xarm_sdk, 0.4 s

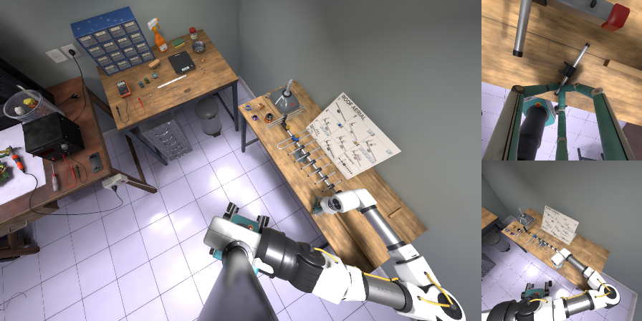R 318 -351 15, 0 0 -100, -79 -62 0, 3, tips 0 -13 199, 4 3 199, -5 3 198. Base. Camera 68 10 1034, 34 14 -93, 36 -93 -1
arm.set_servo_cartesian([317.8, -350.5, 14.8, -180.0, -0.3, -51.7])
arm.set_gripper_position(15)
arm.move_thumb(0.0, -12.7, 198.6)
arm.move_index(4.0, 3.4, 198.8)
arm.move_middle(-4.7, 3.3, 198.4)
base.move(0.0, 0.0, 0.0)

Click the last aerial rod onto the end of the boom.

arm.set_servo_cartesian([315.0, -346.8, 14.8, -180.0, -0.2, -51.7])
arm.set_gripper_position(0)
arm.move_thumb(0.0, -7.7, 197.6)
arm.move_index(-2.0, -0.5, 196.8)
arm.move_middle(1.2, -0.7, 196.4)
base.move(0.1, 0.0, 0.0)
